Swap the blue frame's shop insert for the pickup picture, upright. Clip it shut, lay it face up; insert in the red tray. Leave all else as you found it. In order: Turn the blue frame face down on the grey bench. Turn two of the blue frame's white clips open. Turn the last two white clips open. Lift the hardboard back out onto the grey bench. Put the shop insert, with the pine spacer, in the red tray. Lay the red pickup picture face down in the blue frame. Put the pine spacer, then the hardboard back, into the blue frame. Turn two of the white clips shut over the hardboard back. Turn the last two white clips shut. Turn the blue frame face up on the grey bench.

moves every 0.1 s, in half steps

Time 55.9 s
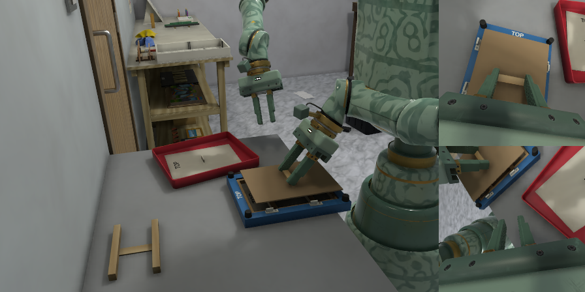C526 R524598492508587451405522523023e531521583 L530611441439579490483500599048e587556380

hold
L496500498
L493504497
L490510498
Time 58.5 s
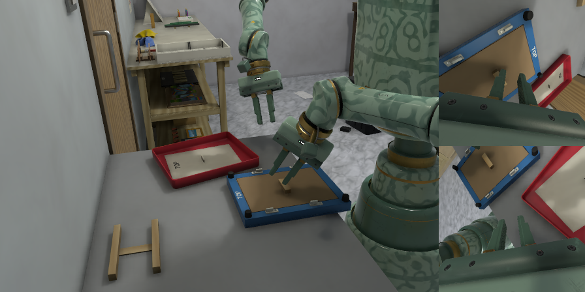C526 R524598492508587451405522523023e531521583 L524608435457587523419452534024e597552371

L492500479551426468500
L493502477544424465500
R501500498501502498500 L494502480537422462500
R505504489505512498500 L494502478531418459500e485494504
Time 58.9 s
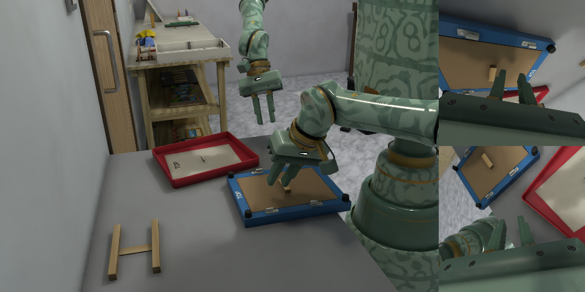C526 R524598491508587451406523525023e531521583 L523608431467590528408476469024e598552370

R510510478513524495500 L492502474524414460500
R519518458524546491500 L492502473514412463500
R526526441532566488500 L494502473507412464500
R532530431536576488500 L493502471500410465500
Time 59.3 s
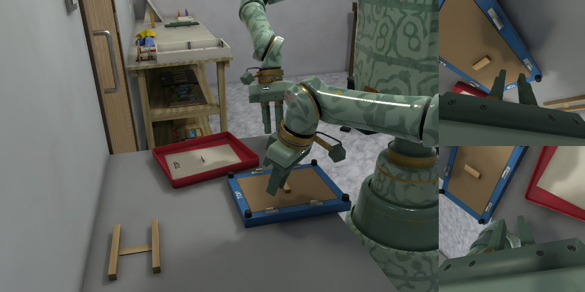C526 R529603481500594467424521562023e526524570 L521609425477596519445503417024e593551372

R534528428539582486500 L495504472494410464500
R535526430539580486500 L496502474489412465500
R536524437536574487500 L498500475488418468500
R529518454526556490500 L497498481491438476500
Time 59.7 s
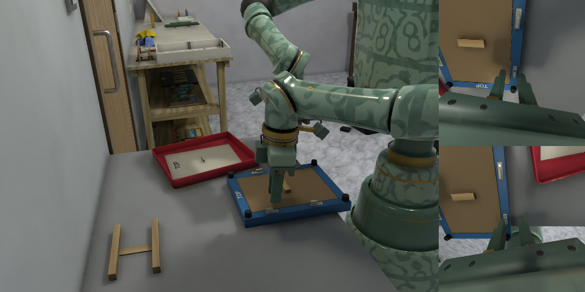C526 R536609467498600495472505596023e524530539 L520610419495600502505502400024e583549377

R520510469516534494500 L500498489494462484500
R510504487508516497500 L500498496497482492500
hold
hold
hold
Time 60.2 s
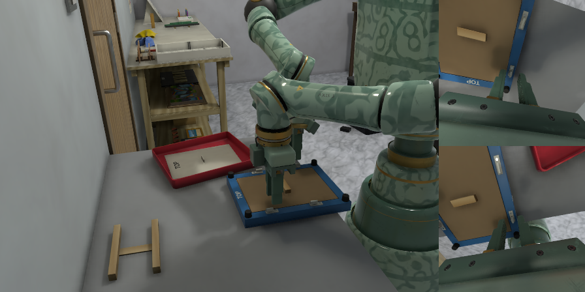C526 R537610464500600500483500599023e526532531 L520610418500600500517500401024e580547379

R504506502 L498506499
R506516501 L496516500
R510526502 L491526500
R512532503 L490532498
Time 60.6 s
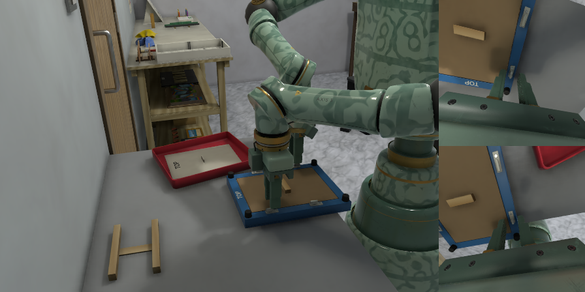C526 R539613465500600500483500598023e527534531 L519613418500600500517500401024e580549380

R508526501 L494526499
R504514502500500500477 L498514499499500502476
R502506501 L500504500
hold
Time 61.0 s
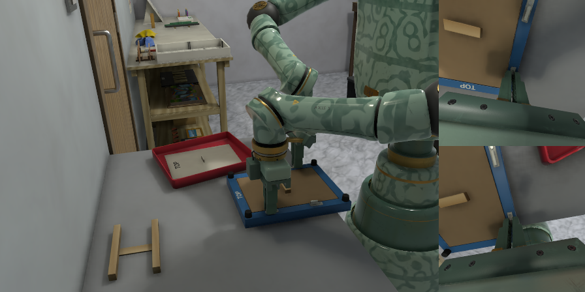C526 R540617465500600500482500598003e528537531 L518617418500600500517500401003e580551382

hold
R499502502500504500500 L500500500500502500500
R500502500500520500500 L499500502500518500500
R501502498500542500500 L500500504500542500500
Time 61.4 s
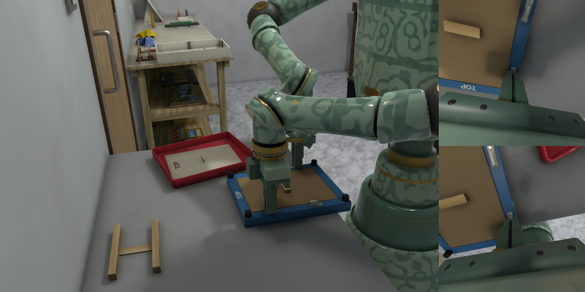C526 R540617464500600500488500599003e528537531 L518617418500600500512500401003e579551382

R499500493502574501500 L501500507500574500500
R498500490502602501500 L504500511500600500500
R495500491500614500500 L506500511500612500500
R492500492500616500500 L509500510500616500500
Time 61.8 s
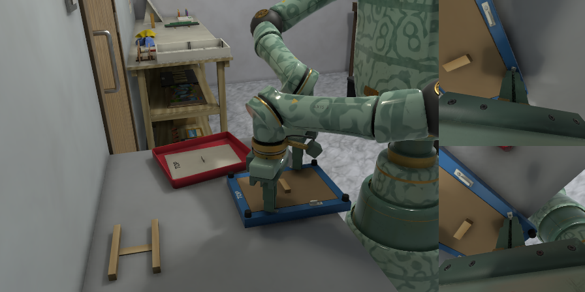C526 R539617462500600500552500585003e531543531 L518617420500600500448500414003e579551382

R490500493501616498500 L511500509500616500500
R489500495501610498500 L511500505500610500500
R493500497500586500500 L510500502500586500500
R494500499500560500517 L508500501500558500517
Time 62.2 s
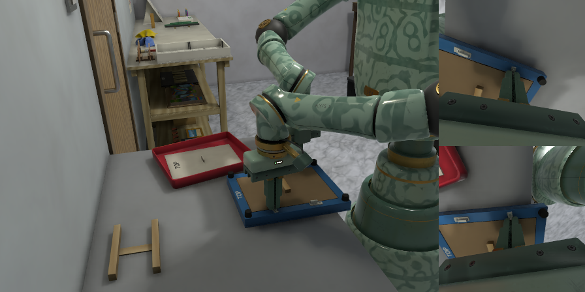C526 R537617461500600500597500526003e534549532 L520617422500600500403500474003e580551382

R497500501500532500500 L504500500500530500500
R500500500 L502498501500510500500
L500498500500502500500
L500498500
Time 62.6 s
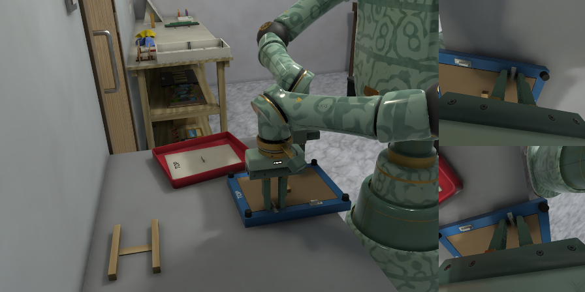C526 R537617461500600500599500512020e535550532 L520617422500600500401500488020e580551382

R502492501 L500494500
R500486500500496500500 L502486501500496500500
R489478500500476500500 L511478500500476500500
R476476500500450500500 L523474502500452500500
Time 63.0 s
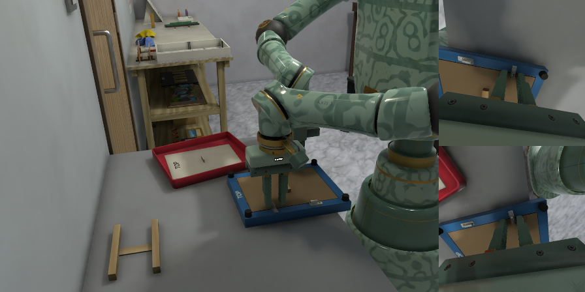C526 R536615461500600500598500519020e534548532 L521614422500600500402500481020e580550380

R463484499500420500500 L537482501500422500500
R455494498500400500500 L548494501500400500500
R451498498500390500500 L554500502500388500500
R450498500498388499500 L554500502500386500500
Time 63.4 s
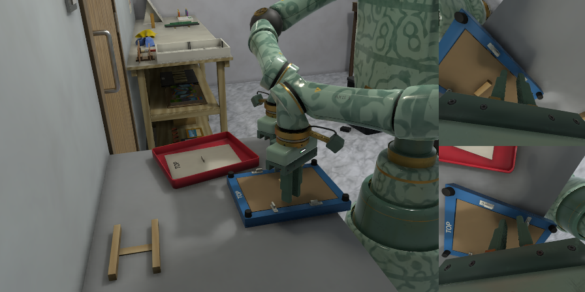C526 R528613461500600500571500570020e530540530 L529612422499600500428500430020e586548375

R450498500498388499500 L552500501501386498500
R452502499497392501500 L549502502501390498500
R463512499499418502500 L539512502500418500500
R476522500499448502500 L523524502500450500500
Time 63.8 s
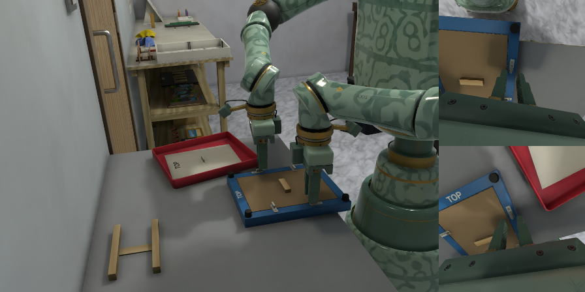C526 R517613461500600500499500600020e528535527 L540613422500600500502500400020e591548371

R489522500500474500500 L511522500500476500500
R498514499500492500480 L504514502500492500480
R502506501 L500506500
R502502501
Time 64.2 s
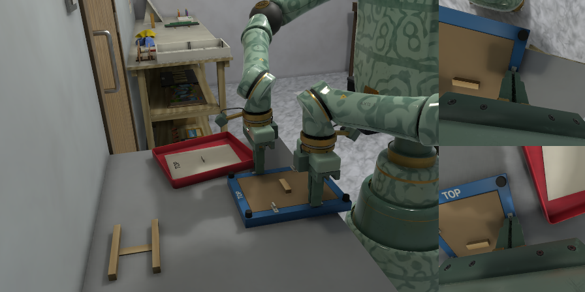C526 R515617460500600500482500598003e529536526 L542617422500600500518500402003e592550372

hold
R501502503500504500500 L501500498500504500500
R500502500500520500500 L500500500500518500500
R499502497500542500500 L500500504500540500500
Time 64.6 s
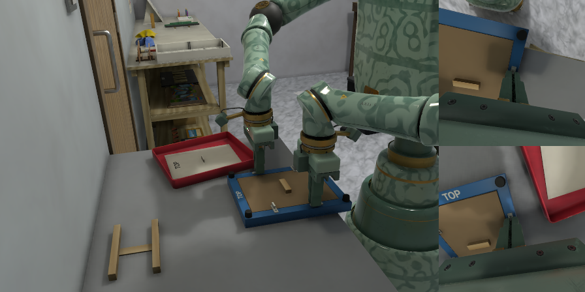C526 R515617460500600500488500599003e529536526 L542617422500600500512500401003e592550371

R499502493500574500500 L502500510500574500500
R498502490502600501500 L504500511500600500500
R493502490502614501500 L506500511500612500500
R491502490502618501500 L509500510500616500500
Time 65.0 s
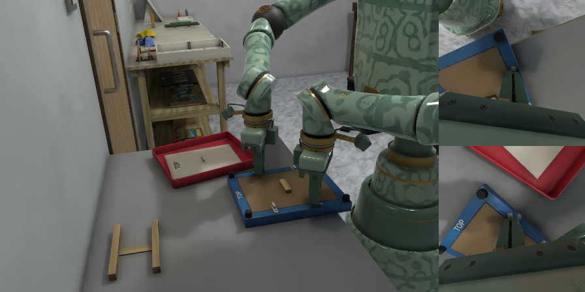C526 R515617458500600500551500586003e531539525 L542617424500600500448500414003e591550372

R490502493502618501500 L511500509498616499500
R489502495502612501500 L512500507498610499500
R490502498502588501500 L511500505498586499500
R494502499502560501517 L507500503498558499517
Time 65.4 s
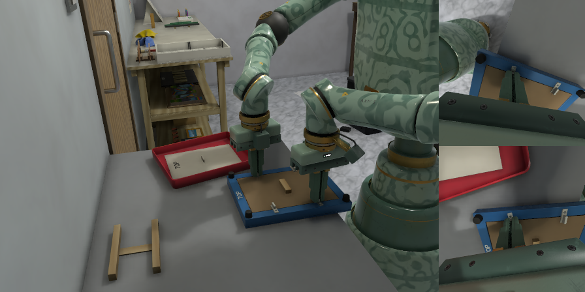C526 R513617457500600500596500526003e533543523 L544617426499600500403499474003e592549372

R496502500502534501500 L504500502499532497500
hold
hold
R501500503 L500498500
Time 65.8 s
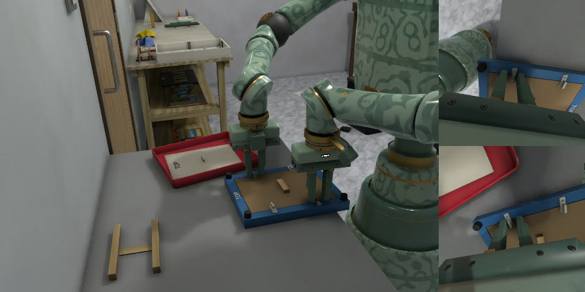C526 R512617457500600500599500512020e534543523 L545617426500600500401500488020e591549372

R501492503 L500488500
R500480504497498501500 L502476501500500504505
R500462520489482504500 L511462514502506525500
R500450539483464508520 L523454528502514545510
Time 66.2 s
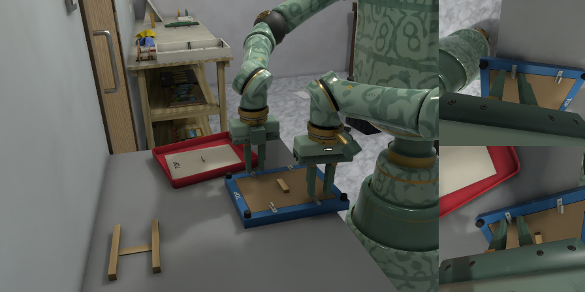C526 R512613458499600497598502517020e531542528 L546612427493600501401493490025e593548369

R502456555478450510500 L531464538503518558500
R502468560475444511500 L534482541504518565500
R503476563473442512519 L535488544505520568509
R504478561474442515500 L536488542505520568500
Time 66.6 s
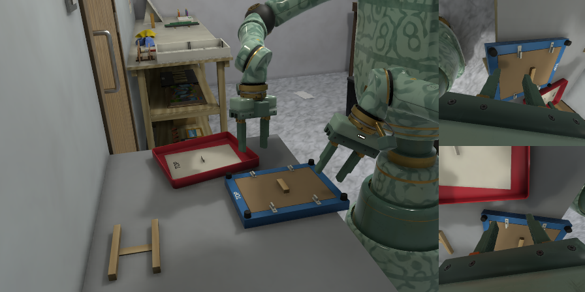C526 R513605471495597478583517553059e528540553 L552607435450586507414449502043e610551366

R502478560477446518500 L536488542504518565500
R502478560476448520500 L538488543505518563500
R502476560475446522500 L538496538504516565503
R502476564475444528500 L535522531504506565500e544540530
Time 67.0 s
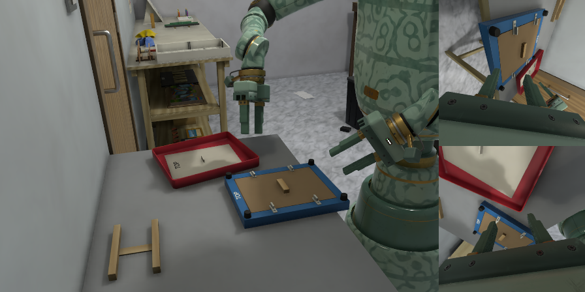C526 R513601482493592461556536574059e532538576 L559605443420558517442419508046e625556367

R503474567473442532500 L533546525508498567500e530558550
R504476561475448528500 L529550519507496558500
R501480546480460522500 L521540512506494542500
R501488529487476514500 L511528505505494524500
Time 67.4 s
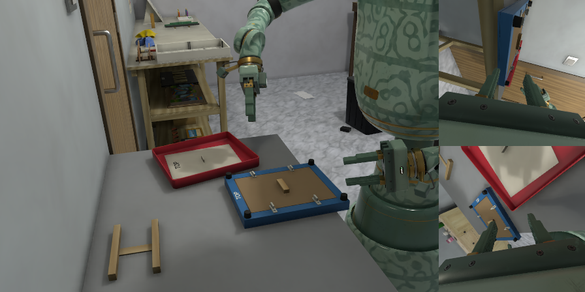C526 R514595497494580441511560579059e542534594 L565614447402514516486401503046e631568378

R501494513495490507500
hold
hold
hold
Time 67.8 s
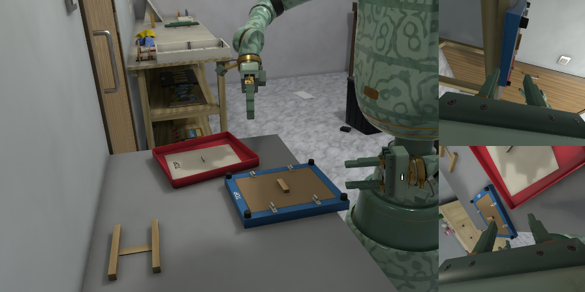C526 R514595498495579439506562578059e543533596 L566616448402510515490401502046e631570380

hold
R501500498
R501502498
R503502499
hold
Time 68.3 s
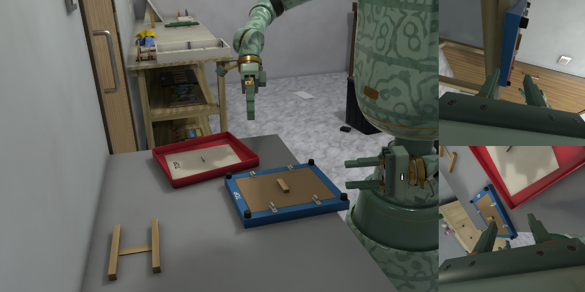C526 R514595498495579439506562579059e543533596 L566616448402511515490401502046e631570380

hold
hold
L493506501500494504500
L481512503501488507500
L467520505501476512500
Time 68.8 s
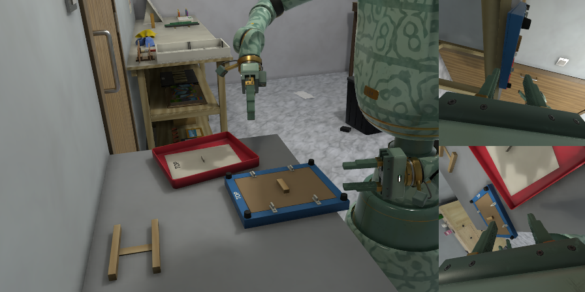C526 R515595498495579439506562579059e543533596 L564617448401508511492400501046e631572384

L454524506501466513500
L453518503500464511500
L460508497500468504500
L474502495499476502500
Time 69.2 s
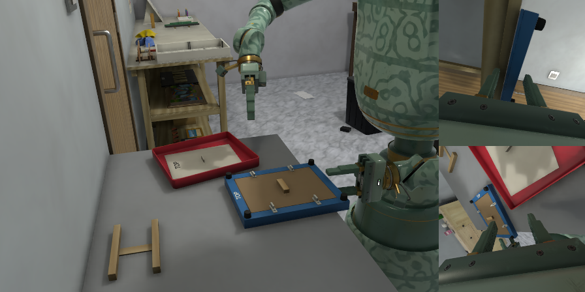C526 R514595498495579439506562579059e543533596 L554621448401500487500400500046e631581399

L485502495500486500460
L492500499501494498460
L498500499501498498460
L502502501501500498478
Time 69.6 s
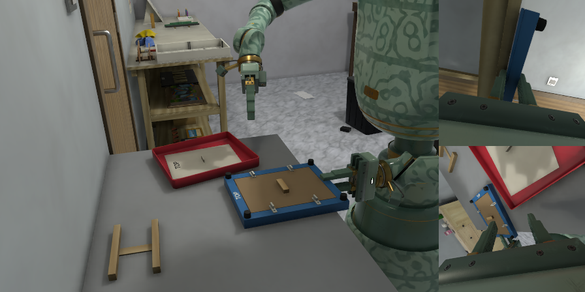C526 R515595498495579439506562579059e543533596 L552621448402499480501400500022e630582403

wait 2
L502502501500500500500
L500496500
L500486500495500502500
L499466497476500500500
L499446493454500500500e489490471
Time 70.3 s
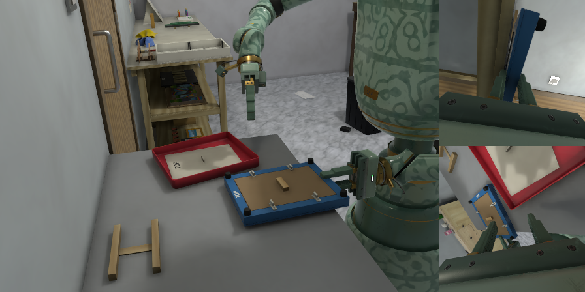C526 R514595498495579439506562579059e543533596 L552618448402501480498400507023e631582401

L499438482438500497500e485484460
L499436473430500495500
L499438462426500494500
L501442457425500496500
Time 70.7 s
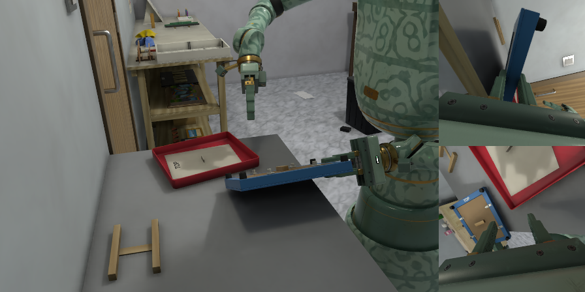C526 R514595498495579439506562579059e543533596 L552608443402501481490413547023e629577390

L502454455426500494500
L502462455426498494500e487470455
L503468460426498494500e485470460
L500476465426500494500e486474468
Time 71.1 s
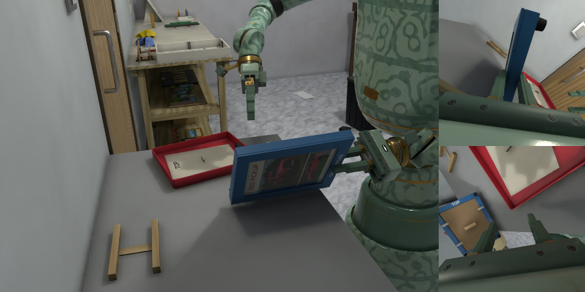C526 R514595498495579439506562579059e543533596 L552599433402501481482458589023e626569380

L498484475427502492500e486480476
L498490486427500492500e483488488
L495494498426500494500
L492498509425500496500
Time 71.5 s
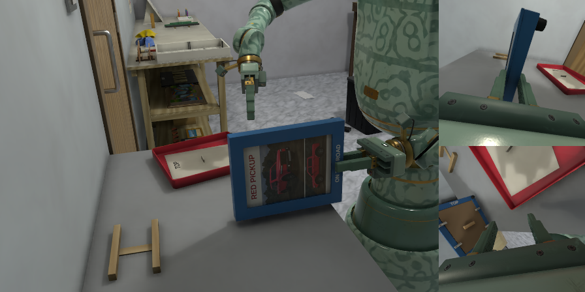C526 R514595498495579439506562579059e543533596 L551598429402502482482513597023e623566376

L489502519425502496500
L489506526426500494500
L490514533427500496500e467522531
L489520535428500499500e463524534
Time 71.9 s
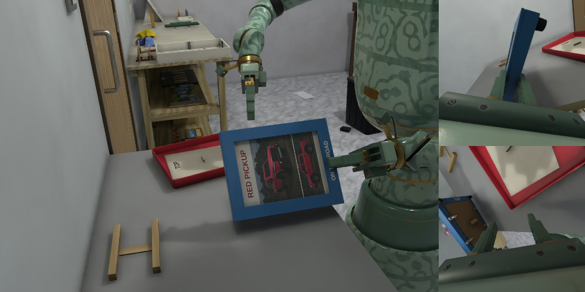C526 R514595498495579439506562579059e543533596 L549600434402500482486565575023e617569380

L487528534427500496500
L487536529426498494500
L490542522428498495500
L492544514431498494500
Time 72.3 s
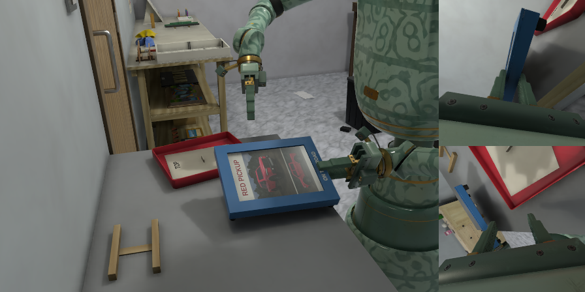C526 R514595498495579439506562579059e543533596 L547608440401498483492593536023e611574388

L495542507446500494500
L497536501465500495500
L500524500483500499500
L502510501495500502500
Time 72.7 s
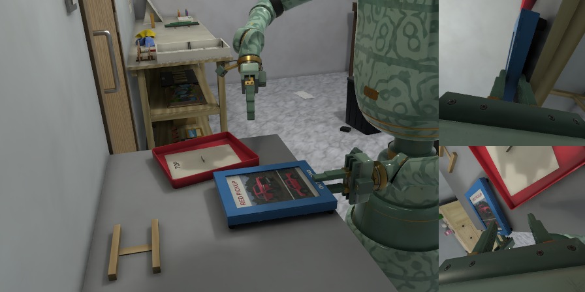C526 R514595498495579439506562579059e543533596 L545618441401500484500600501023e608575392

hold
L503502499499498502513
L503498499
L501498498500500500500
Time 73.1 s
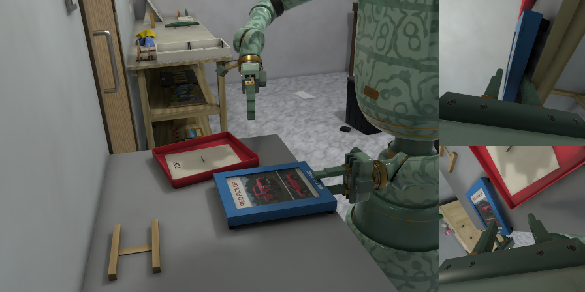C526 R515595498495579439506562579059e543533596 L545617441401500484500600500035e608575392

hold
L503502499
L508502501e497500501
R500498500 L517502501
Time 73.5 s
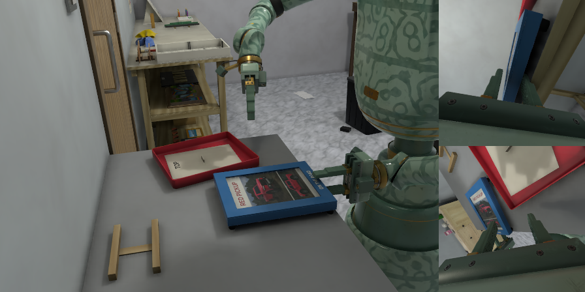C526 R514595498495579439506562579059e543533596 L546617442401499484499600500035e608575392

L531500503501502498503
L546494500501510494512
L549480489498530484500
L550470476497548472510
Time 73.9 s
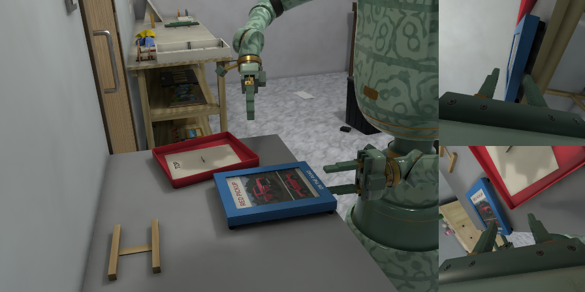C526 R514595498495579439506562578059e543533596 L553615441400504494504600499047e610571385

L541458468498554471500
L536460468497552472503e505376395
L528468477498540479500e527402424
L521478487499528487500e529434454
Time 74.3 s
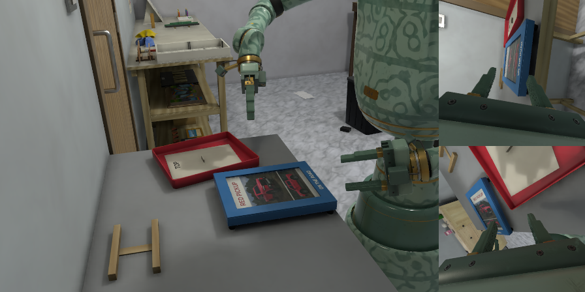C526 R514595498495579439506562579059e543533596 L561607435407523528522597492060e610548363

L510490493e519468478
hold
hold
L502498501
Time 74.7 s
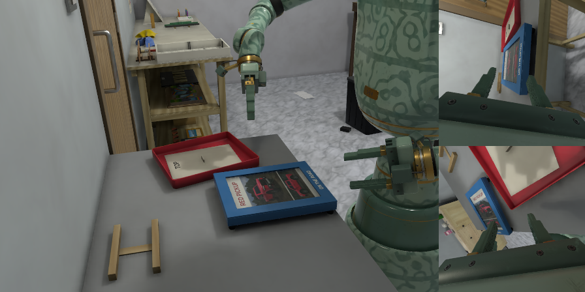C526 R514595498495579439506562579059e543533596 L562605434409526534524597491060e612544361

hold
hold
hold
hold
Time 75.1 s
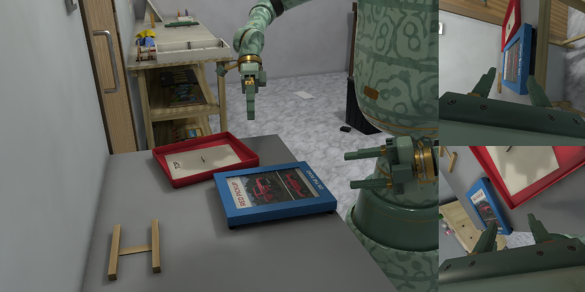C526 R514595498495579439506562579059e543533596 L562605434409526534524597491060e612544361

hold
hold
hold
hold
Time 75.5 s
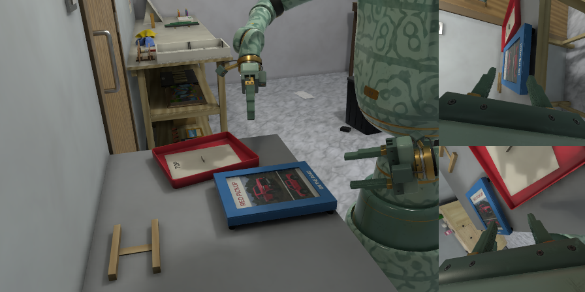C526 R514595498495579439506562579059e543533596 L562605434409526534524597491060e612544361

done
